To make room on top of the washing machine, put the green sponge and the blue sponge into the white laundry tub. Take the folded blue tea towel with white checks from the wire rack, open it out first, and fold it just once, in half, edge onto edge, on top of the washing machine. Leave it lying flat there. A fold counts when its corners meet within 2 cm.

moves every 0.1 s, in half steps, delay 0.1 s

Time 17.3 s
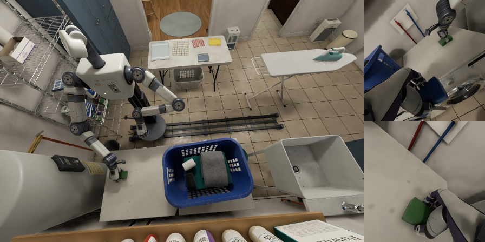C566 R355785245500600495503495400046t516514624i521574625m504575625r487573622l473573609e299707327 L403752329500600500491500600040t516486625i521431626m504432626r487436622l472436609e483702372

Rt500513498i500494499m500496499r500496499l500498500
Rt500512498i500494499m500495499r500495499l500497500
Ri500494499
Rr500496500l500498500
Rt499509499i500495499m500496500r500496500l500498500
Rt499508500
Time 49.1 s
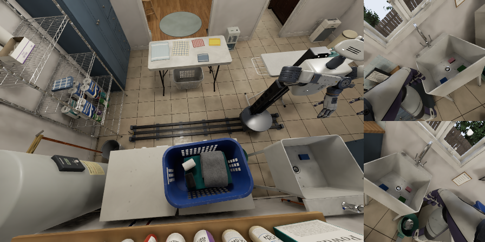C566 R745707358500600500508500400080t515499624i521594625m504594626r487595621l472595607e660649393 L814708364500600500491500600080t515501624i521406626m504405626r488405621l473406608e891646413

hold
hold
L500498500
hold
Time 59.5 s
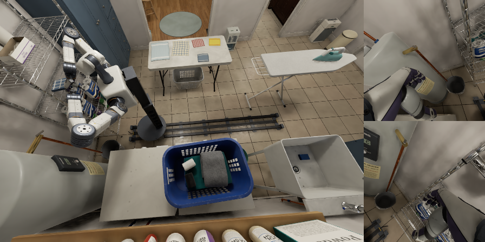C566 R264706411500600501409501458080t515499624i521594625m504594626r487595621l472595607e267647502 L294706349500600500590500543080t515501624i521406626m504405626r488405621l473406608e366645293

hold
hold
hold
Rt500498500i499503500m500489498r500495500
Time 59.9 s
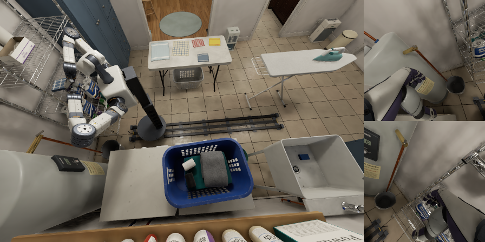C566 R264706411500600501409501458080t515499624i521594625m504594626r487595621l472595607e267647502 L294706349500600500590500543080t515501624i521406626m504405626r488405621l473406608e366645293

Rt500494500i497507500m500471487r500473495l501486504
Rt500491500i495509499m502455466r502450473l505457496
Rt500492499i495507498m502465458r503454456l507445472
Rt500495499m502482468r503477456l505463452
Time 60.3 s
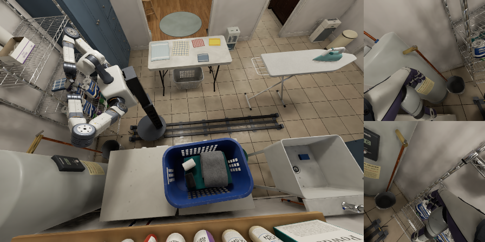C566 R264706411500600501409501458072t515491624i517603625m505553601r488553605l475562608e267647502 L294706349500600500590501543080t515501624i521406626m504405626r488405621l473406608e366645293

Rr501494476l502488463
Rm500498493l500500482
Rm500499495r500500498l500502494
Rm500500497r500500498
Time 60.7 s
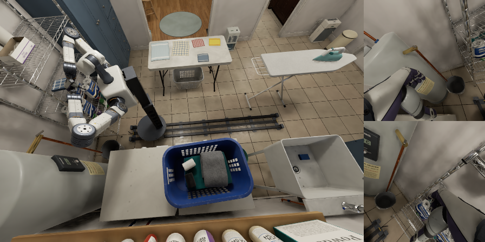C566 R264706411500600501409501458070t515488623i515603625m506543577r490540571l479538563e267647502 L294706349500600500590501543080t515501624i521406626m504405626r488405621l473406608e366645293

Rr500500498l500501497
Rr500500498
R495504504t500514502i500491501r500500497
R485510514t500516502i500488501
R468520530500502500500t500514501i500490500
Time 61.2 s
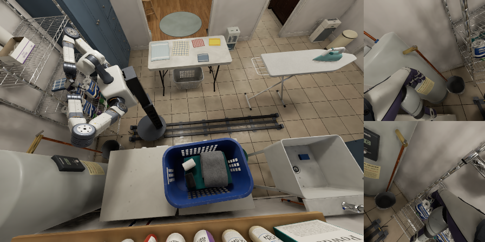C566 R264706411500600501409500458066t515491624i515600625m506544575r490540567l478539559e267648503 L294706349500600500590501543080t515501624i521406626m504405626r488405621l473406608e366645293

R450532545500504500500t500509499i500495498
R436542558500506500500t500509499i500493499
R429546562500506500500t500511500i500489500
R428546564499506502500t500512500i500487500e516586567
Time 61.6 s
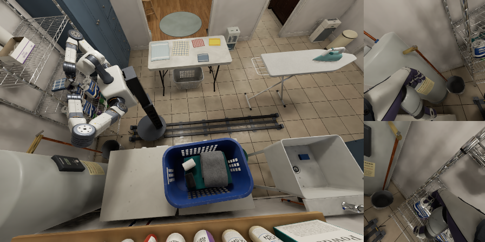C566 R253713421501600501408501460040t515510624i515586625m506544575r490540566l478539559e266664516 L294706349500600500590501543080t515501624i521406626m504405626r488405621l473406608e366645293

R428548564t500510500i500488500e524586565
R429548565499504502500t500509500i500488500e527590557
R428546564500506500500t500508500i500495500e525590549
R425544565500506500500t500502500i500495500
